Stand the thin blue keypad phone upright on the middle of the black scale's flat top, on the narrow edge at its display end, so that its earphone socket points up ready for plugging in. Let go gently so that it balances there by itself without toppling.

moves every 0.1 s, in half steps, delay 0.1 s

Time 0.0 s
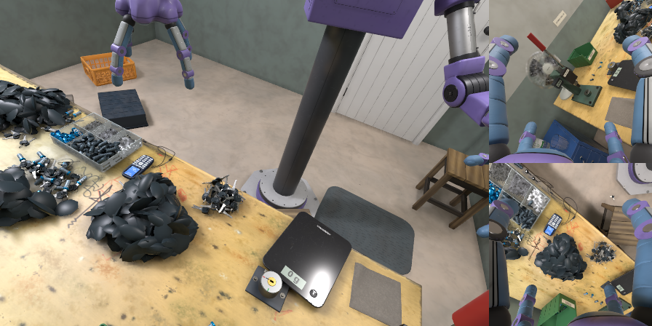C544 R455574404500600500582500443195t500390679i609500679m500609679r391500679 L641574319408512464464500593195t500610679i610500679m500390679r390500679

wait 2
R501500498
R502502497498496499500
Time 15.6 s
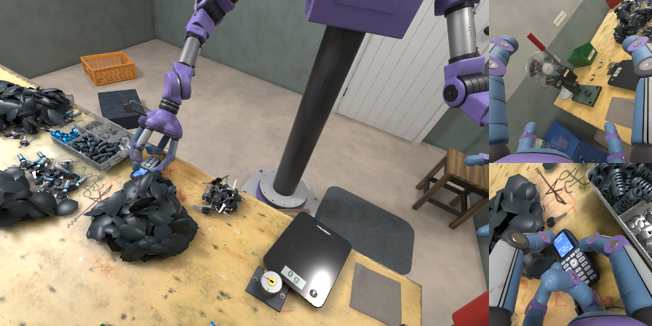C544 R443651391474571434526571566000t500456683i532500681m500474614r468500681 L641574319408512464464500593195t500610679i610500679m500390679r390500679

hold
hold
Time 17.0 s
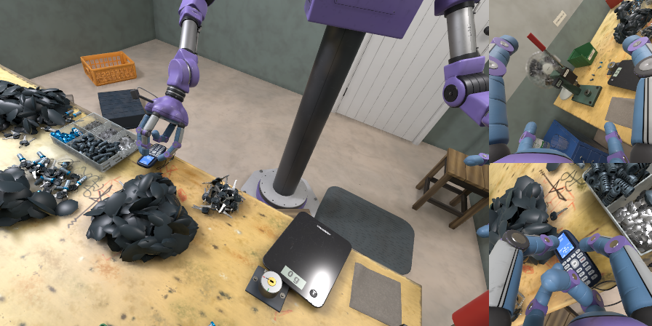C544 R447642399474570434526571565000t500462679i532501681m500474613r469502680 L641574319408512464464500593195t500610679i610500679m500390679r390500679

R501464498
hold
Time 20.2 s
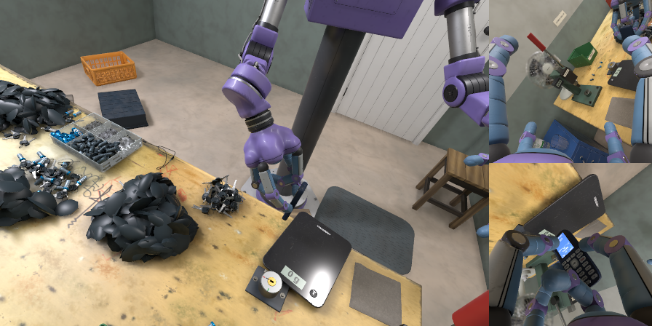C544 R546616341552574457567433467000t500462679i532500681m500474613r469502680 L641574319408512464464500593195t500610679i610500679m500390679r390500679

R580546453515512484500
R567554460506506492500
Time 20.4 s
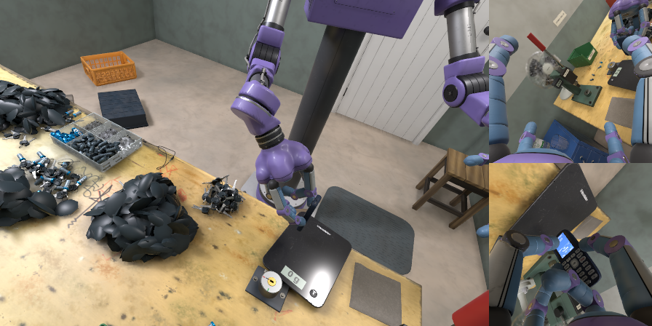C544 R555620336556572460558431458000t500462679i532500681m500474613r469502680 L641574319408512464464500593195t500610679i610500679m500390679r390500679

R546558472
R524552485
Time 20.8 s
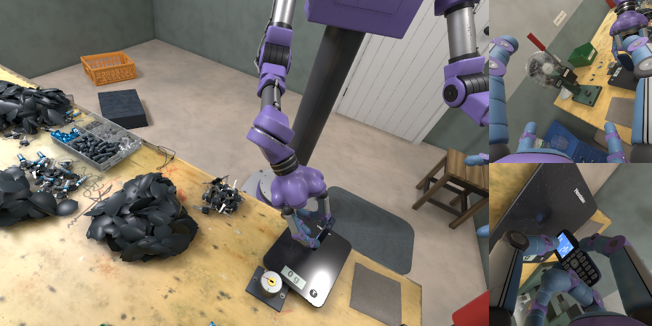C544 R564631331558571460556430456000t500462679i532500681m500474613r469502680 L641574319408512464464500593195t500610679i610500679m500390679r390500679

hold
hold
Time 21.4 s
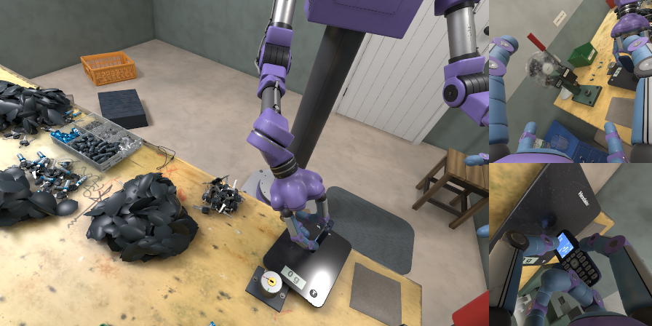C544 R564633331557571460556430456000t500462679i532500681m500474613r469502680 L641574319408512464464500593195t500610679i610500679m500390679r390500679

R496508499501500498500
R494512501
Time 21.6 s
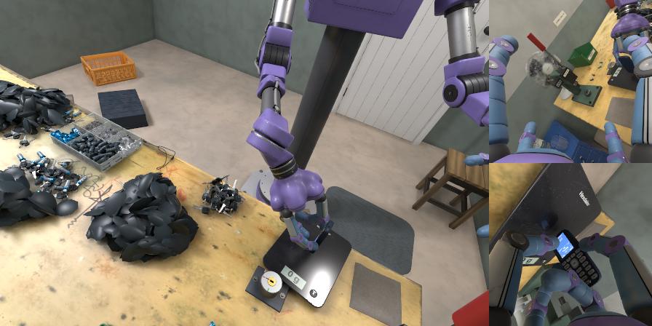C544 R564633331557571459556430456000t500462679i532500681m500474613r469502680 L641574319408512464464500593195t500610679i610500679m500390679r390500679

R494512501500500497500
R497512500
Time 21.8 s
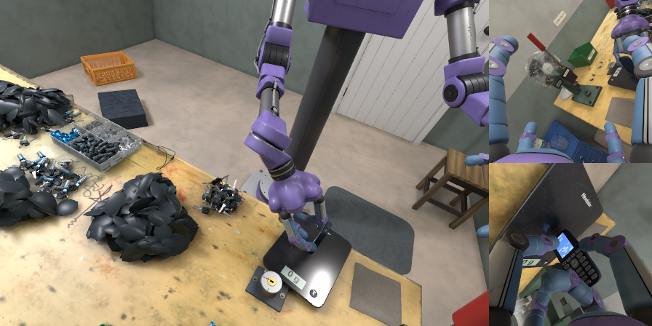C544 R563634330558571460556430455000t500462679i532500681m500474613r469502680 L641574319408512464464500593195t500610679i610500679m500390679r390500679

R498510499
R498508499
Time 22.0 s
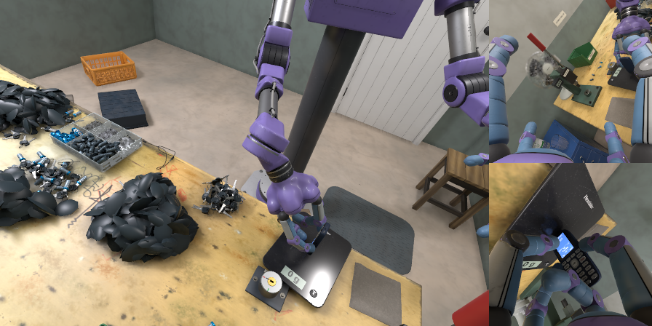C544 R563636330558570460555429456000t500462679i532500681m500474613r469502680 L641574319408512464464500593195t500610679i610500679m500390679r390500679

R500506500
R499506502
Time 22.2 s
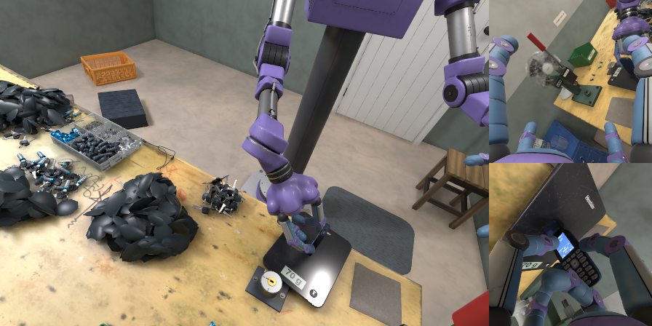C544 R563636330558570460555429456000t500462679i532501681m500474613r469502680 L641574319408512464464500593195t500610679i610500679m500390679r390500679

hold
hold
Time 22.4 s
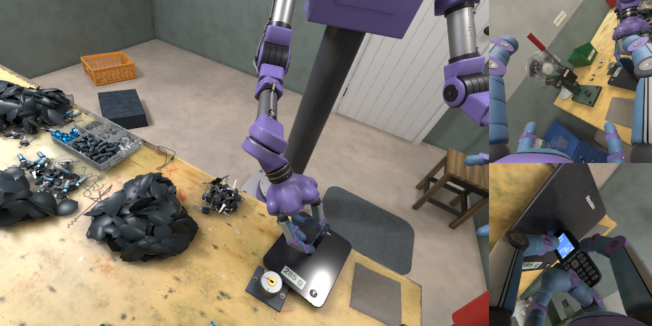C544 R563636330558570460555429456000t500462679i532502681m500474613r469503680 L641574319408512464464500593195t500610679i610500679m500390679r390500679

hold
Ri510500500r492500499
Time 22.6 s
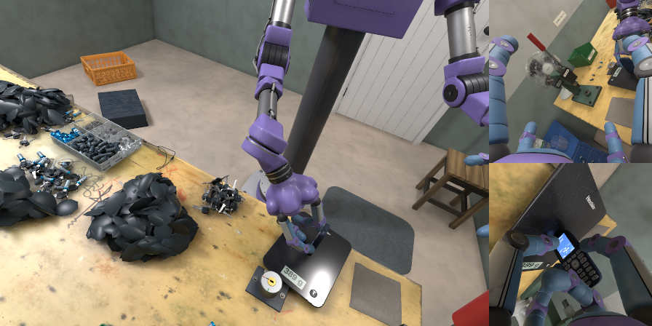C544 R562636330559570459555429456000t500462679i532502681m500474613r469503680 L641574319408512464464500593195t500610679i610500679m500390679r390500679

Ri508500499
Ri508500499r492500499
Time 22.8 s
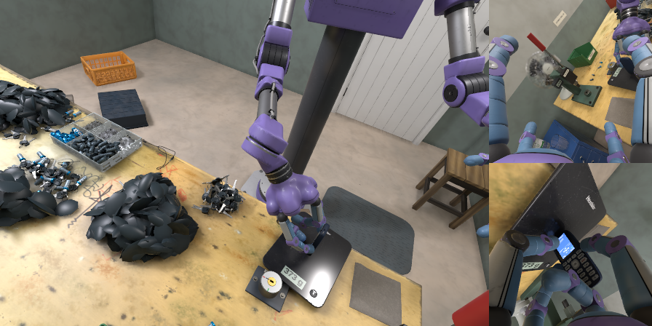C544 R562637330558570460555429456000t500462679i534502681m500474613r467503679 L641574319408512464464500593195t500610679i610500679m500390679r390500679

Ri507499500r491499500
Ri504499500r489498500
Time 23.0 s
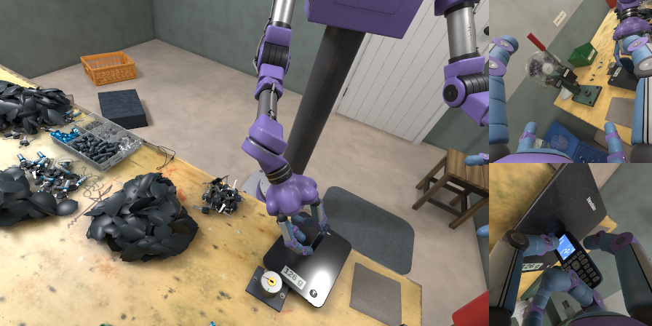C544 R562637331558570460555429456000t500462679i539502680m500474613r462503679 L641574319408512464464500593195t500610679i610500679m500390679r390500679

Rr492498501
Ri500499499r495498500
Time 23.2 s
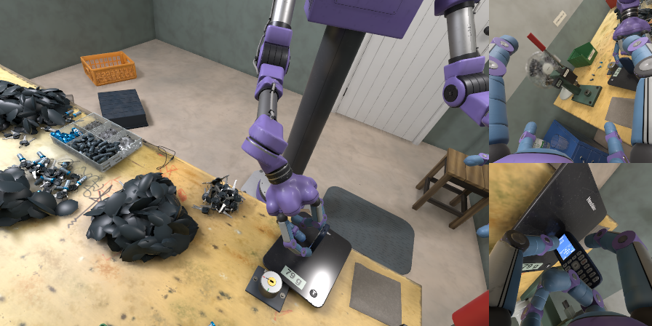C544 R562637330558570460555429456000t500462679i542501680m500474613r455502679 L641574319408512464464500593195t500610679i610500679m500390679r390500679

hold
Ri500499499
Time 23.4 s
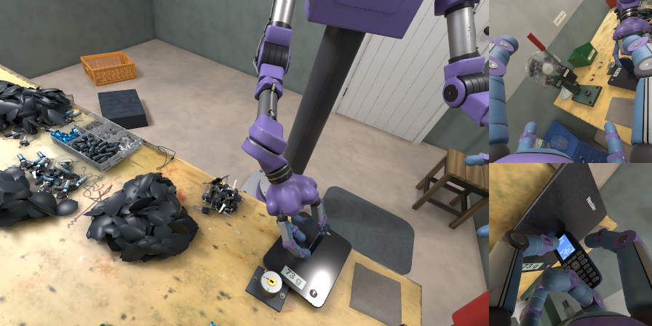C544 R563637330558570460555429456000t500462679i542501680m500474613r453501679 L641574319408512464464500593195t500610679i610500679m500390679r390500679

hold
hold
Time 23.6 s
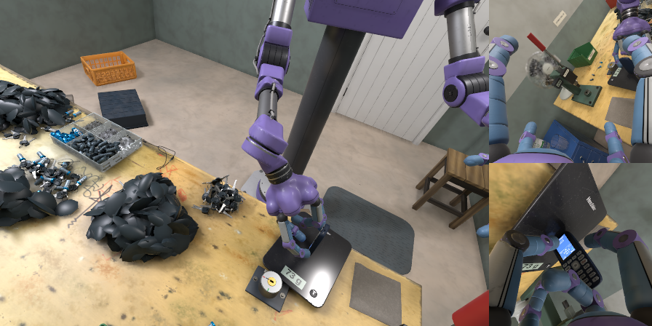C544 R563637330558570460555429456000t500462679i542501679m500474613r452501679 L641574319408512464464500593195t500610679i610500679m500390679r390500679

R490492507
R475482516
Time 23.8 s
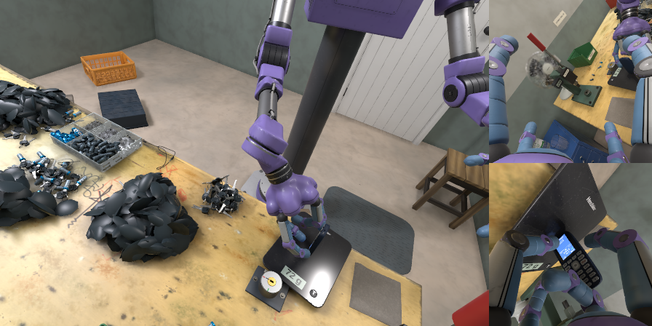C544 R562637331558570460555429456000t500462679i542500679m500474613r452500679 L641574319408512464464500593195t500610679i610500679m500390679r390500679

R464472525
R456464529
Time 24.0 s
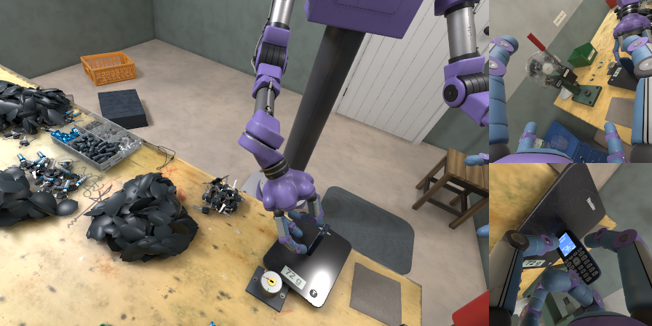C544 R559634333558570459555429456000t500462679i542500679m500474613r452500679 L641574319408512464464500593195t500610679i610500679m500390679r390500679

R450452533
R449440534
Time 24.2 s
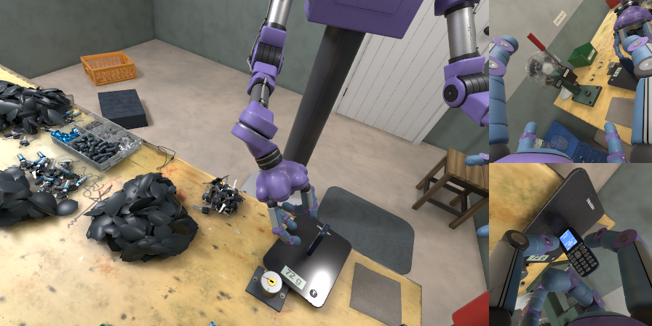C544 R554630336558571459555429456000t500462679i542500679m500474613r452500679 L641574319408512464464500593195t500610679i610500679m500390679r390500679

R454436531
R461440526
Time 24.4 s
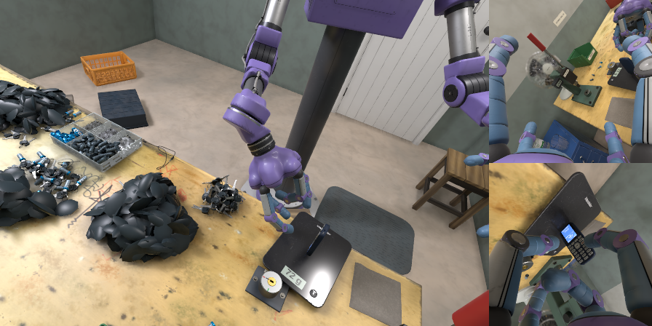C544 R549623340558571459555429456000t500462679i542500679m500474613r452500679 L641574319407512464464500593195t500610679i610500679m500390679r390500679

R470448520
R479460514
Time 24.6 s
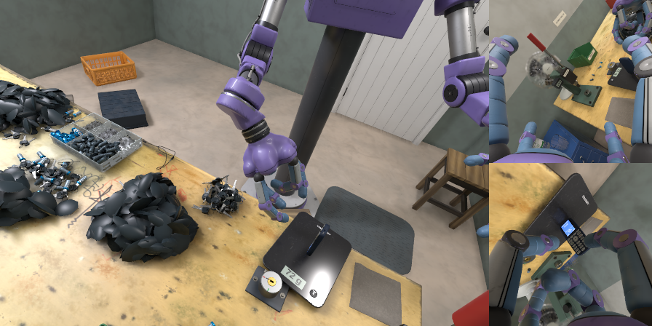C544 R545617342558571459555429456000t500462679i542500679m500474613r452500679 L641574319408512464464500593195t500610679i610500679m500390679r390500679

R490478507
R496492502
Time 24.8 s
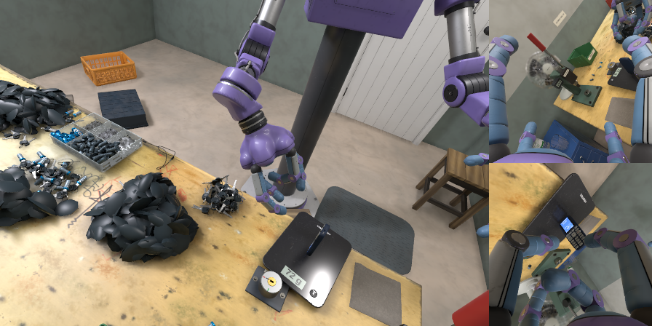C544 R543613344558571459555429456000t500462679i542500679m500474613r452500679 L641574319408512464464500593195t500610679i610500679m500390679r390500679

hold
hold
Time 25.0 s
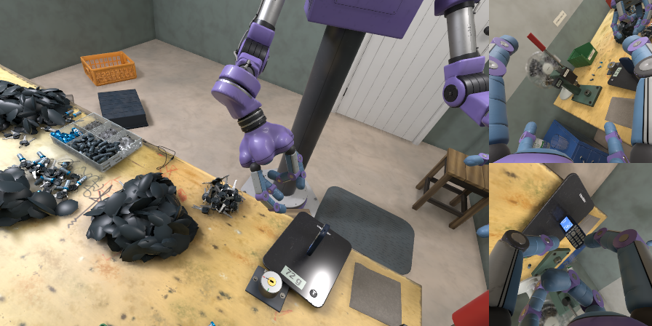C544 R543613344558570460555429456000t500462679i542500679m500474613r452500679 L641574319408512464464500593195t500610679i610500679m500390679r390500679

hold
hold
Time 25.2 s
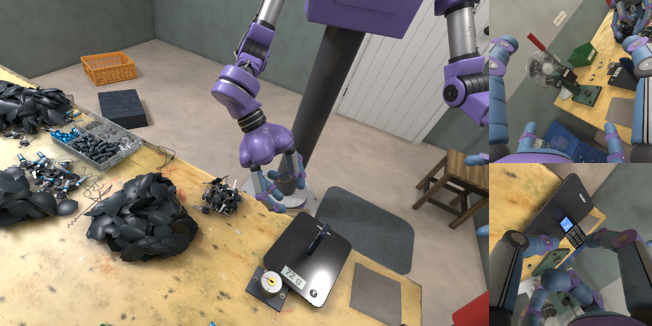C544 R543613344558570460555429456000t500462679i542500679m500474613r452500679 L641574319408512464464500593195t500610679i610500679m500390679r390500679

hold
hold
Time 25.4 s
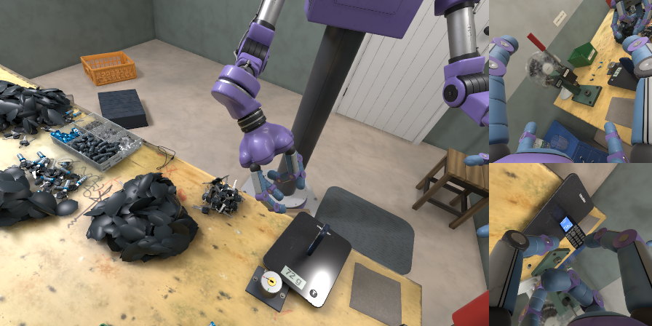C544 R543613344558570460555429456000t500462679i542500679m500474613r452500679 L641574319408512464464500593195t500610679i610500679m500390679r390500679

hold
hold
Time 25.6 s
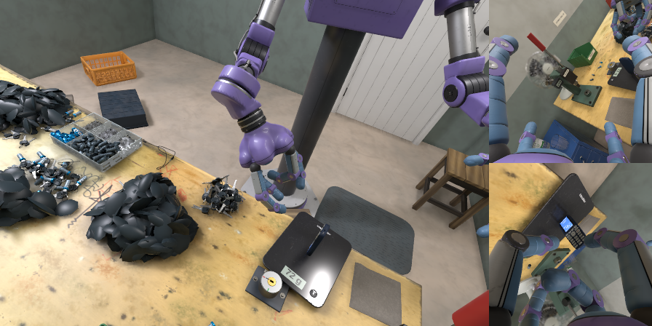C544 R543613344558570460555429456000t500462679i542500679m500474613r452500679 L641574319408512464464500593195t500610679i610500679m500390679r390500679

done
